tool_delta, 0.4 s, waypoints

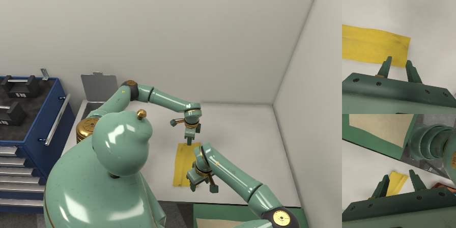R 103 931 489, -4 100 4, -85 -1 -52, 55. L 84 1048 793, -1 100 1, 18 -1 98, 39. Base. Camera 1131, -1 74 68, 100 1 0

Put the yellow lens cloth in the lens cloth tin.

R505500498499501497500 L499499500501498490500 B500500500
